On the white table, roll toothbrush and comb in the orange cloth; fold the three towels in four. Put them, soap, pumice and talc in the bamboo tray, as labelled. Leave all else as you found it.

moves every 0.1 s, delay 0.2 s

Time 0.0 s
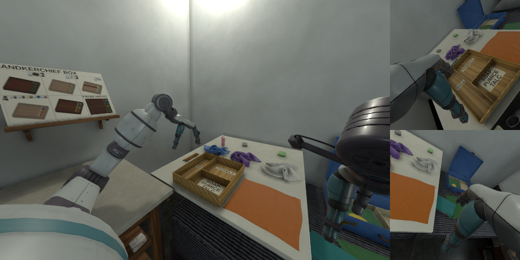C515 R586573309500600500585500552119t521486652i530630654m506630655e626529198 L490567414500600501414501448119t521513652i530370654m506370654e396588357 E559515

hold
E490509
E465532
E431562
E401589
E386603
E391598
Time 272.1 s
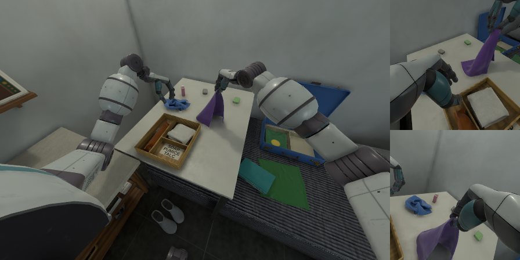C549 R534605416475593526485470594000t520545654i529562655m505560654e614587284 L460619414527592471442491419040t521472653i530412655m506412654e400618315 E522549

R521472486493514502500e511482499 L525501481502502494500
R522473486493515502500 L525502481503502494500
R523474486493515502500 L525501481503502494500
R521476486493515502500 L525502480502502494500
R522480487494515501500 L523502481502502494500
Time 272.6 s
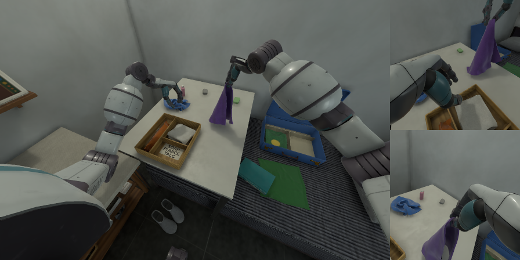C549 R547590408477595520514483598000t520546654i529562655m505560654e621579283 L475620403537590475439503421040t521472653i530412655m506412654e404629305 E522549

R521482487495515501500 L523503482501502494500
R521486487495515502500 L523503482501502495500
R521488487495515502500e506489498 L523502483501502495500
R521492488496516501500e506490498 L522502483501503494500
R520493488497516501500e505492498 L521503483500503494500
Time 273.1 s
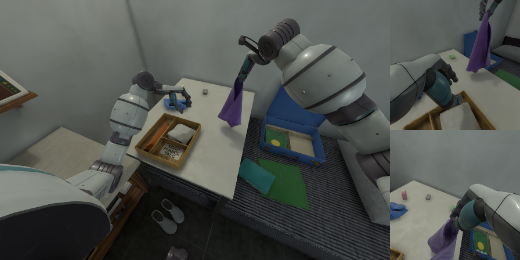C549 R559581401478596518542493591000t520546654i529562655m505560654e625574281 L488621393544586477437511423040t521472653i530412655m506412654e409636298 E522549

R520496488497516501500e507490497 L521505484500503494500
R520495489497516501500e508487497 L521502485500503495500
R520496488497516501500 L522503484500503495500
R520496488497515501500 L521503484500502495500
R515497492497511500500 L515502488500502496500
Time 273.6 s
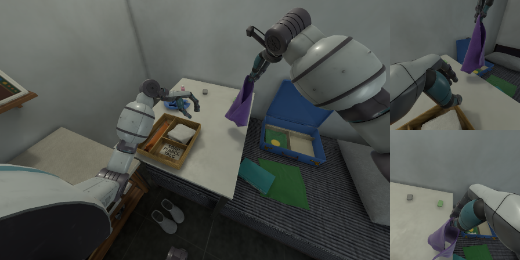C549 R569578396481596519565497576000t520546654i529562655m505560654e628570280 L498622386551582475435518427040t521472653i530412655m506412654e414641294 E522549

R506499497 L506501495500501498500
hold
hold
L500500500
hold
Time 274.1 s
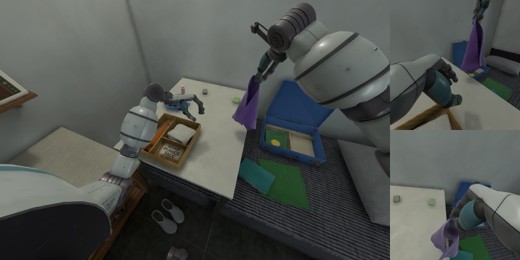C549 R574577393483597519574500568000t520546654i529562655m505560654e629568279 L504623382554580474434521428040t521472653i530412655m506412654e417644290 E522549

hold
hold
R500500500
hold
hold
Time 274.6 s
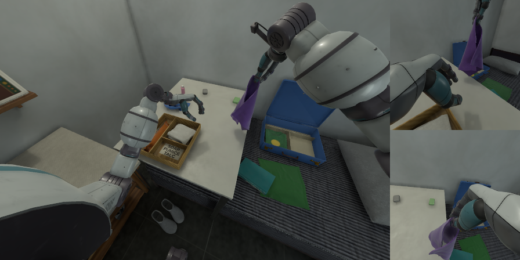C549 R574577393483597519574500568000t520546654i529562655m505560654e629568279 L504623382554580474434521428040t521472653i530412655m506412654e417644290 E522549

hold
hold
hold
hold
hold
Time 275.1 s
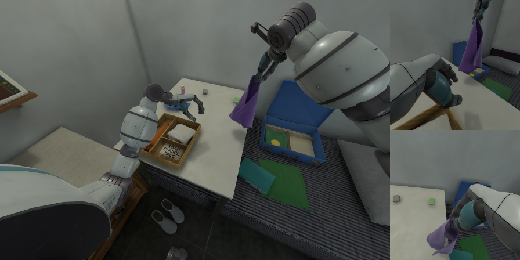C549 R574577393483597519574500568000t520546654i529562655m505560654e629568279 L504623382554580474434521428040t521472653i530412655m506412654e417644290 E522549

hold
hold
hold
hold
hold
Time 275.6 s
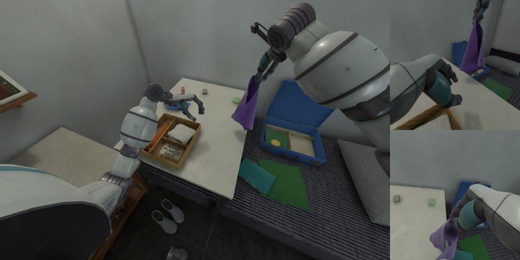C549 R574577393483597519574500568000t520546654i529562655m505560654e629568279 L504623382554580474434521428040t521472653i530412655m506412654e417644290 E522549

hold
hold
hold
hold
hold
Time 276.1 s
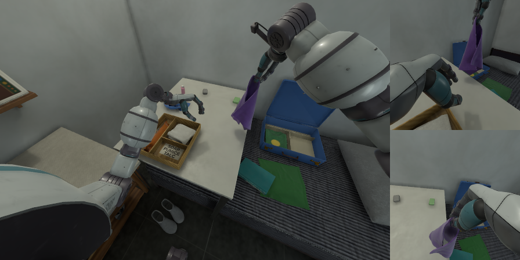C549 R574577393483597519574500568000t520546654i529562655m505560654e629568279 L504623382554580474434521428040t521472653i530412655m506412654e417644290 E522549

hold
hold
hold
hold
hold
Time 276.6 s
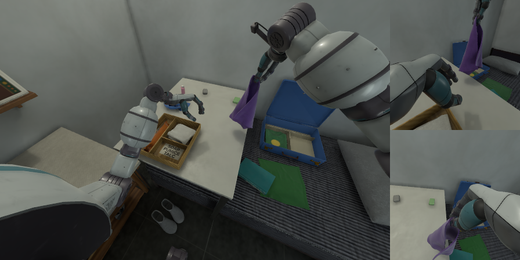C549 R574577393483597519574500568000t520546654i529562655m505560654e629568279 L504623382554580474434521428040t521472653i530412655m506412654e417644290 E522549

hold
hold
hold
hold
hold
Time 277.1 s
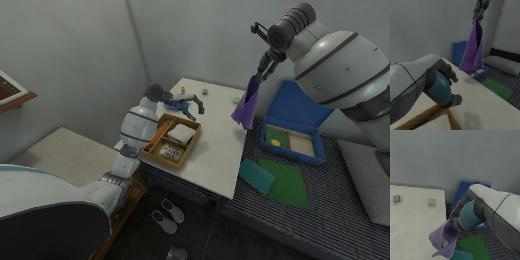C549 R574577393483597519574500568000t520546654i529562655m505560654e629568279 L504623382554580474434521428040t521472653i530412655m506412654e417644290 E522549

hold
hold
hold
hold
hold
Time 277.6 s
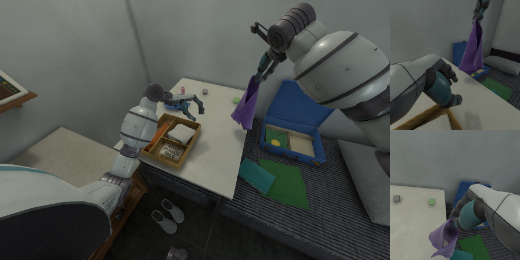C549 R574577393483597519574500568000t520546654i529562655m505560654e629568279 L504623382554580474434521428040t521472653i530412655m506412654e417644290 E522549

hold
hold
hold
hold
hold
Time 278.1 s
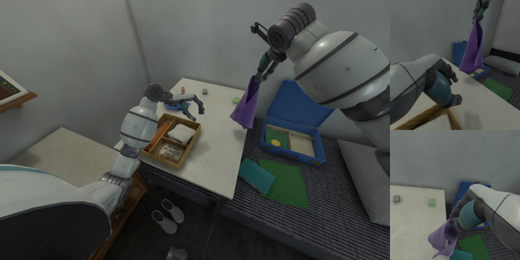C549 R574577393483597519574500568000t520546654i529562655m505560654e629568279 L504623382554580474434521428040t521472653i530412655m506412654e417644290 E522549

hold
hold
hold
hold
hold
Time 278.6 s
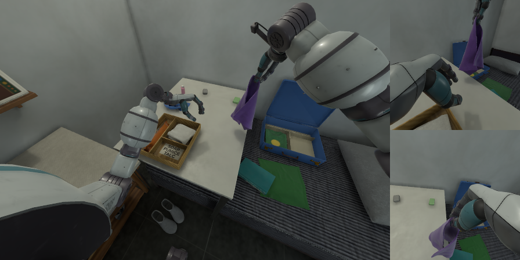C549 R574577393483597519574500568000t520546654i529562655m505560654e629568279 L504623382554580474434521428040t521472653i530412655m506412654e417644290 E522549

hold
hold
hold
hold
hold
